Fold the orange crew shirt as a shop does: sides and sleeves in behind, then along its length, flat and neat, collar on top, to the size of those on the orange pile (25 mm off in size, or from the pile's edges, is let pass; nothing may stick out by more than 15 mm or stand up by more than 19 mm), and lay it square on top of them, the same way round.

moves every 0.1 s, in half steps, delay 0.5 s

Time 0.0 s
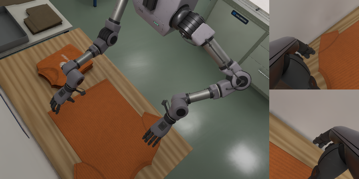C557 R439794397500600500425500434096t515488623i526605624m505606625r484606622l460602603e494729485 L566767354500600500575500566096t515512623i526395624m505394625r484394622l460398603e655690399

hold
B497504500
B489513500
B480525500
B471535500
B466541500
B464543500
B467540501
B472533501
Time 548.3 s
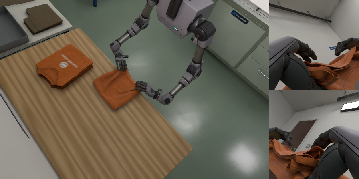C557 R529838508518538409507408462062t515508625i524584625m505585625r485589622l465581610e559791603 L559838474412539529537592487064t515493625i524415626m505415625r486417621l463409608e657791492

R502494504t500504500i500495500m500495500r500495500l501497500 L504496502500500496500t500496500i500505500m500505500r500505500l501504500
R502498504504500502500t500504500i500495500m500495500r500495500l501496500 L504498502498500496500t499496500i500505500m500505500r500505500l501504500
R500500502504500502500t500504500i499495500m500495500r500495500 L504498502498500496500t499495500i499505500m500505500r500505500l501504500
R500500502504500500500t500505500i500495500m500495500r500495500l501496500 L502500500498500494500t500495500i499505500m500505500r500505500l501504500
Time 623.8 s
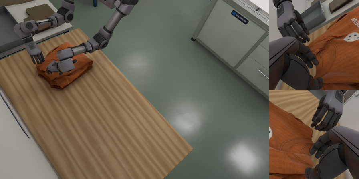C557 R380806491505600494567492426033t515523624i523572626m505571625r487573621l466573609e413768567 L413807468494600505584508446029t515473623i523430625m505428625r487426622l466425610e479769515

R500520500 L500524500
R500520500 L500522500
R500516500 L500520500
R500512500 L498516500
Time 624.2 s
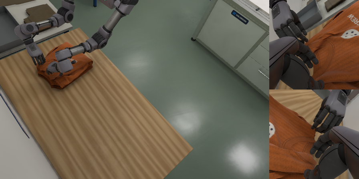C557 R380810490505600495568493427036t515521624i523572625m505572625r487573621l466573609e413768566 L412812468494600504583507444038t515479624i523427625m505427625r487426622l466425610e479769515

R500508500 L498510500
hold
hold
Rt500502500i500499500m500498500r500499500l500498500 L502500500i500502500m500501500r500502500
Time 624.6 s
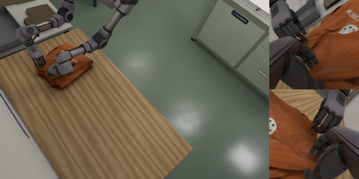C557 R380814490505600495568493427036t515521624i523572625m505572625r487573621l466573609e413768567 L413817468495600504583507444038t515479624i523427625m505427625r487426622l466425610e479769515

R502502500t500505500i500496500m500495500r500496500l501495500 Lt500496500i500505500m500505500r500505500l501504500
R502504500m500495500r500496500 Lr500505500
R500504500t500504500i500496500m500495500r500496500l501495500 L502500498i500505500m500505500r500505500
R500502502t500504500i500496500m500495500r500496500l501495500 L504500498t500497500i500505500m500505500r500505500l501504500
R500502502t500504500i500496500m500495500r500496500l501495500 L504500498i500505500m500505500r500505500l501505500
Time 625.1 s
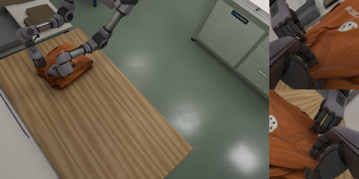C557 R380816490505600495568493427036t515521624i523572625m505572625r487573621l466573609e413768567 L412819468494600504583507444038t515479624i523427625m505427625r487426622l466425610e479769515

Rt500504500i500496500m500495500r500496500l501495500 Lt500497500i500505500m500505500r500505500l501505500
Rt500504500i500496500m500495500r500496500l501495500 L502500498t500497500i500505500m500505500r500505500l501506500
Rt500504500i500496500m500495500r500496500l501495500 L504500498t500497500i500505500m500505500r500505500l501506500
R500500502t500504500i500496500m500494500r500496500l501495500 Lt500497500i500505500m500505500r500506500l501506500
